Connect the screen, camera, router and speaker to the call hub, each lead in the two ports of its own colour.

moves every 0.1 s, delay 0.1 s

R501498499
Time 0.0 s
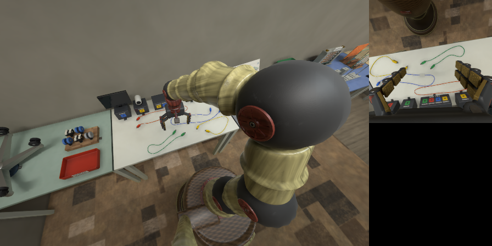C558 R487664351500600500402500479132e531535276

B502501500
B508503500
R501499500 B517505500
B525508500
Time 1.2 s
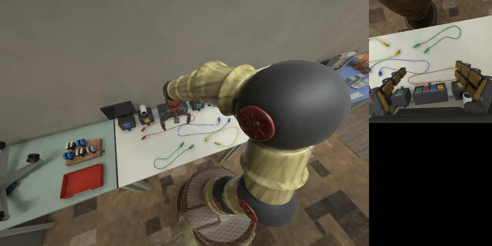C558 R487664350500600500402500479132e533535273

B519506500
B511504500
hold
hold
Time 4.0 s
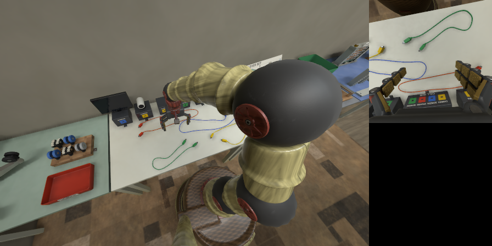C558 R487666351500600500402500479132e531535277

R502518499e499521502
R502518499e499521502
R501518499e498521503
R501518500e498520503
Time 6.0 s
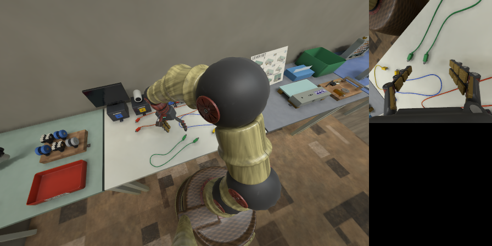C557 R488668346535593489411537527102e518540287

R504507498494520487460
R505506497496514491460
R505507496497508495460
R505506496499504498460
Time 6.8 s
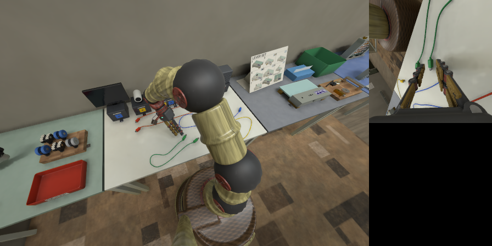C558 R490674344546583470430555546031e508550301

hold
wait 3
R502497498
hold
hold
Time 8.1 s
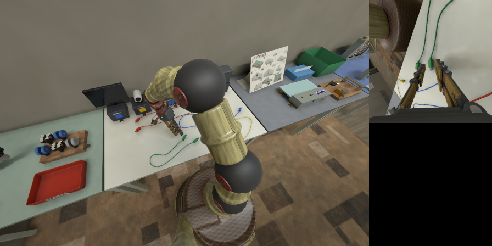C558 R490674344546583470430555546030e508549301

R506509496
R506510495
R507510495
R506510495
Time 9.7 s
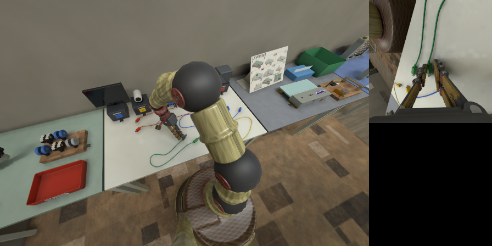C558 R494683341547583470431556546019e507552303

R509501494501500502500
R508501495504500507500
R508500495508500513500
R507500495511501517500
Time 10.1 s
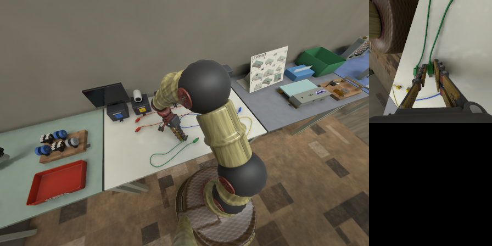C558 R497684339541587473427550547020e510549300

R506499495511502517500
R505501497510502515500
R504504498508502512500
hold
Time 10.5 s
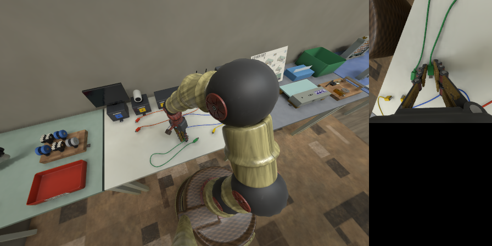C557 R499685338519597487420524555019e522542288

R502502499501501502500
hold
hold
R503500498505500507497
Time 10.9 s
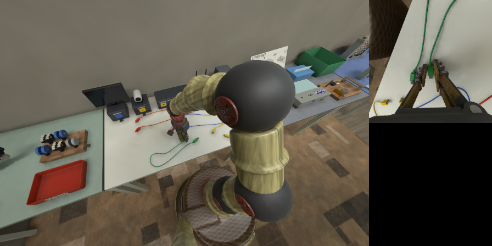C557 R499685338515598489420519557019e526540285

R505498497509500513500
R505497497508500512495
R502497498504500506500
R500499500501500502500
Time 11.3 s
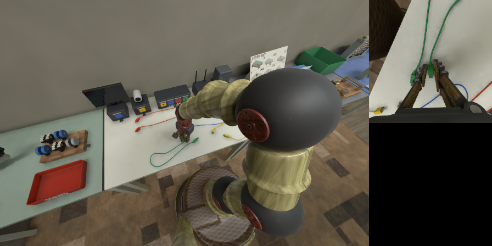C557 R500684338501600499418501558019e532538277

R500501500
R501504499
R501506499
R501506499
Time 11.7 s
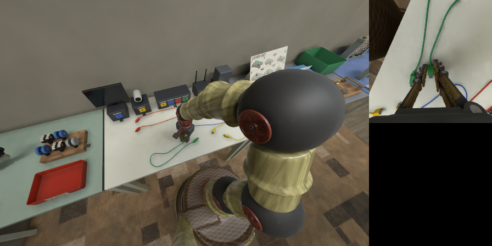C557 R500685338500600500418500557019e532538276

R502504499500500500508
R502503499500500500507
hold
hold
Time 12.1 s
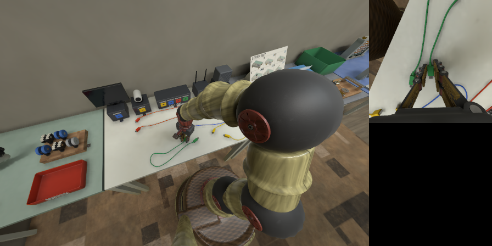C557 R500685338500600500418499557018e532538276

hold
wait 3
R502498500499500499490
R502493502
R502482505500500500500
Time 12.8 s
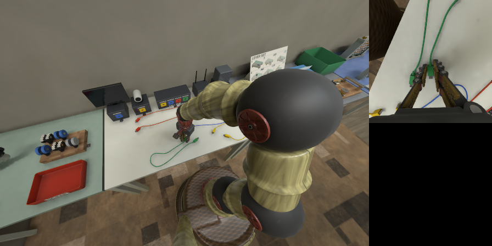C557 R501685338500600500418500557018e532538276

R502473509500499500500
R504471520500493500500
R506474533500486500500
R508481543499481500500
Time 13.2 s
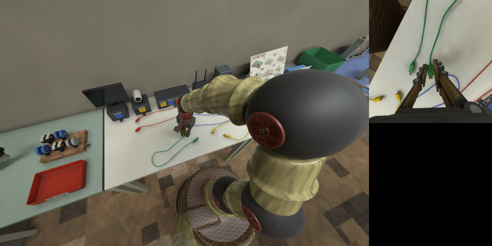C557 R502675345500600500414500551018e534537274

R509487549500477500500
R510492551500476500500
R510494551501475500500
R510496552501475500500
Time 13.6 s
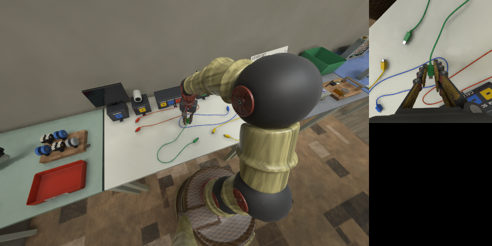C558 R506670366500600498402500520018e533538285

R509498552501475500500
R507501552501475500500
R505503551501476500500
R501507544501481500500
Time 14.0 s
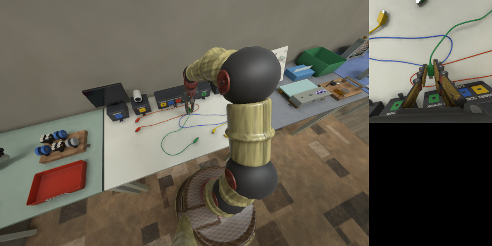C558 R509670388500600498402500483018e531544301

R497511537501488500500
R495511526501494500500
R495508517
R497505509
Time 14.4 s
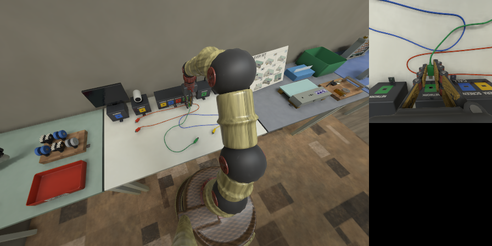C558 R508675402501600498406500467018e528552315

R499502504
R500500501
hold
hold
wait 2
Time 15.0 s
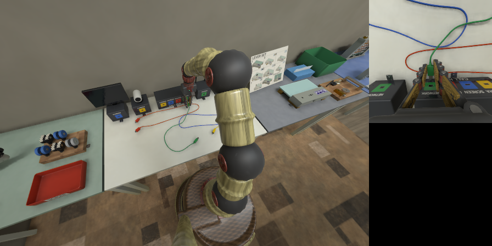C558 R507676405501600499406500467018e528554318

R500498502
R500498505
R499498507
R499498508
R499498508
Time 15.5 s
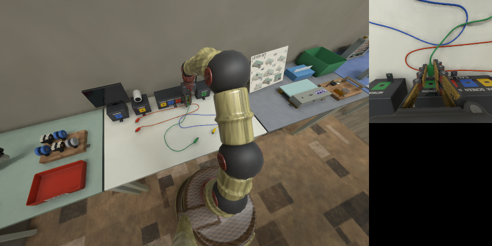C558 R506676407501600498406500467018e527555319

R499498507501499501500
R499498505
R499498504
R499498504
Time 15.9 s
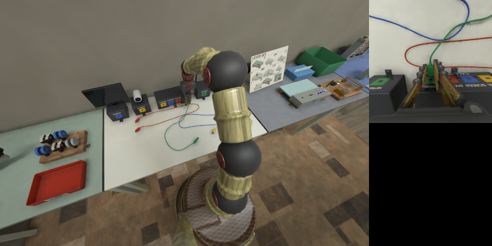C558 R506676410500600499406500466018e527556321

R499498504
R499498503
R499499504
R499499505
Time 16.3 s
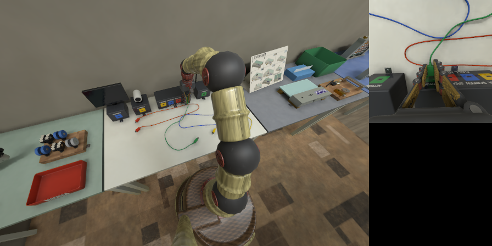C558 R505676412500600499406500467018e526557323

R499498505501500500500
R499498503
hold
hold
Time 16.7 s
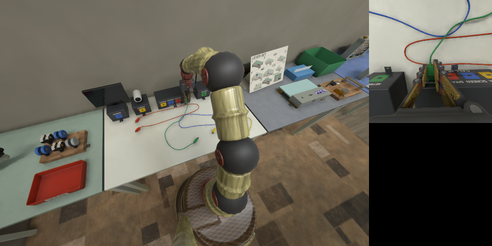C558 R505676413501600499406500467018e526558324

R499498504
R499498506
R498499506502500501500
R498499505
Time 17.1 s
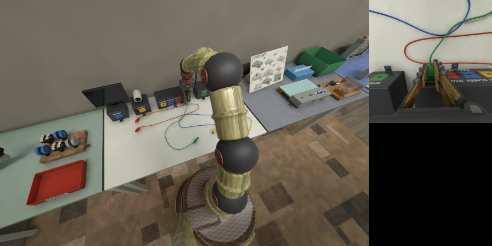C558 R504676414500600499406500466018e526558325

R498499505
R498499507502500501500
hold
hold
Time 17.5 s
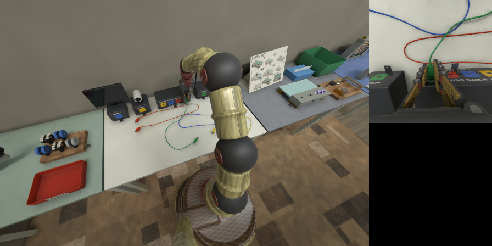C557 R504676415500600498406500467018e525559326

R499498504
R500498502502500501500
hold
hold
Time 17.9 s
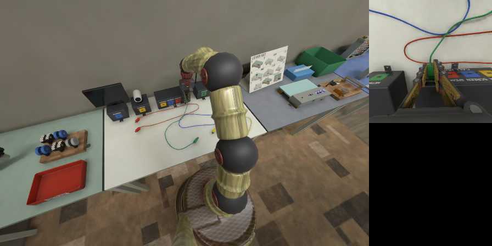C558 R504676415500600499406500467018e526559325

R500498501501500500512
R500498500
hold
hold
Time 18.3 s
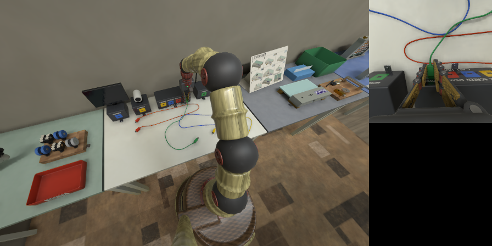C558 R504676414501600498406500467018e526558325

R501495499
R502491496
R504482495
R507475494
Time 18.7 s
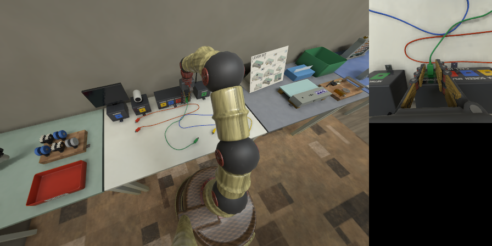C558 R504674413500600499406500467030e526557323

R521473492501501498500
R536476490501503496500
R550483488502506491500
R556491488504508487500
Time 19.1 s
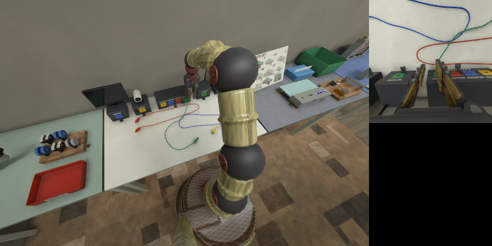C558 R515664410504600501405504470030e530552316

R559497489504509484500
R559500489503509483500
R560504490503509483500
R559507490503509483500
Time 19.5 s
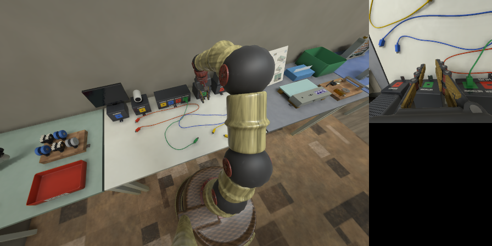C558 R540663405527596504405527483030e534548311

R559510490502509483500
R557511492502509483500
R550516493501508486500
R541518495501506490500
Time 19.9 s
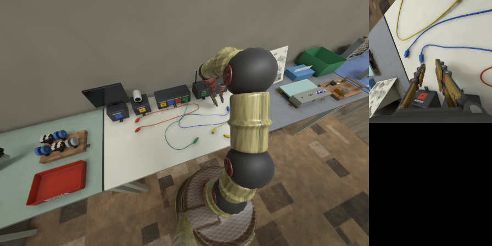C558 R564668401548587502413548497030e537550312

R529518496500503494500
R518516497500501496500
R509511499
R504506499
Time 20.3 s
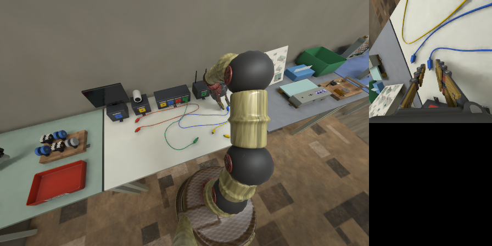C558 R575676400555583499417555500030e540554317

hold
hold
hold
R500499500
hold
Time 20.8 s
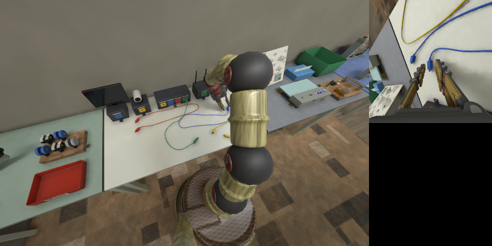C558 R576677400555583499417555500030e540555318

hold
hold
hold
hold
R500498499
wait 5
R501501498500500500490
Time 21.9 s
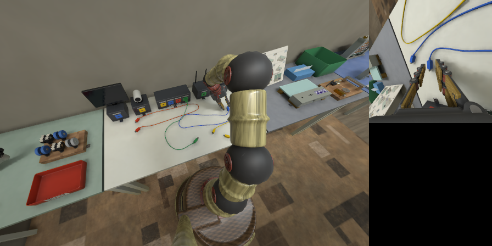C558 R576677400555583499417555500030e540555318

R503503498
R505505499
R505506499
R505506499
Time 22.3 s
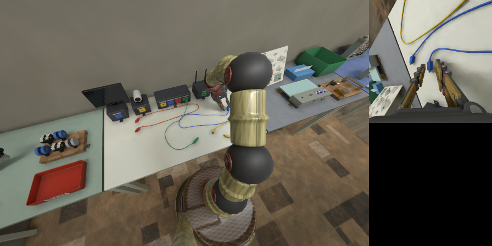C558 R577679400555583499417555500029e540555319

R505506498501499501500
R504508498
R503508498500500500500
R503505500
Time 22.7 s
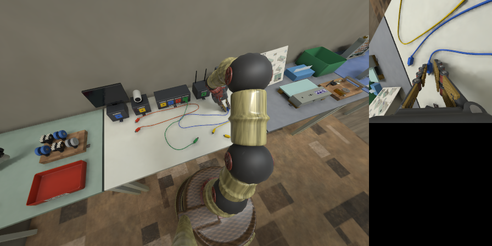C558 R579683400555584500416555500020e541556320

R506501500
R509501500
R509502500500500502500
R509503499500500509500
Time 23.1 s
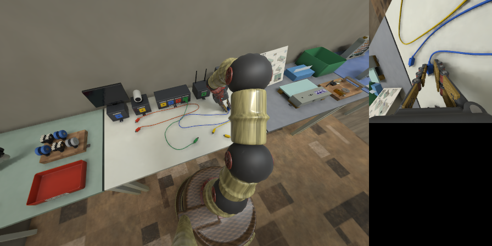C558 R582683400555583500417555500021e542557321

R508502499500500516500
R508502499500501520500
R507501499500502520500
R506503499500502517500
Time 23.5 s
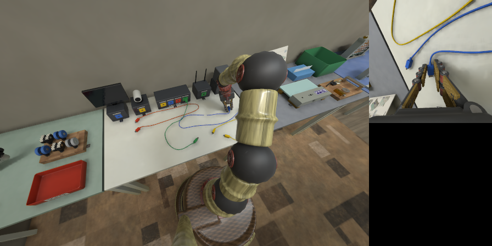C558 R585684400535594499406535501020e549555319

R505504500500502514500
R503504500500502508500
hold
hold
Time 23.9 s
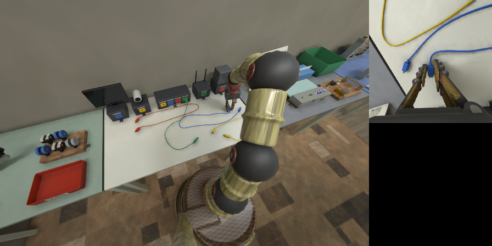C558 R586684401518598500402518504020e555555318

R502501498500500508495
R504499498500500516500
R505498498500500514496
R503497500501500508500
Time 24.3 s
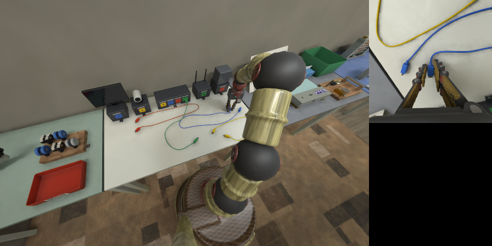C558 R587685400504600500400504503020e559555318

R499498499
R499499498
R499502498
R500504499
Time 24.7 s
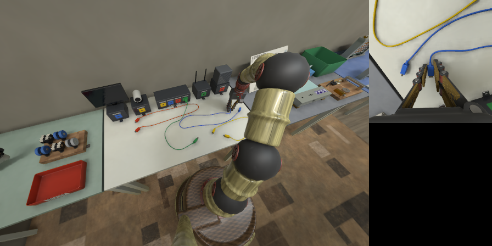C558 R587685400500600501400500503018e561555318

R500504499
hold
hold
R498499498499500500491
R495493498499500500491
